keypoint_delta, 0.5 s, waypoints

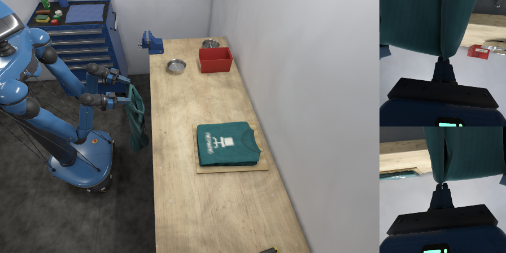R -350 971 883, 88 35 31, -34 1 94, 3. L -377 969 1050, 93 35 -11, 12 -1 99, 3. Base. Camera 1991, 2 81 58, 100 -3 0

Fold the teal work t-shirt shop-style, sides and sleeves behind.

R500454499499499505502499496 L500454500500499495501499504
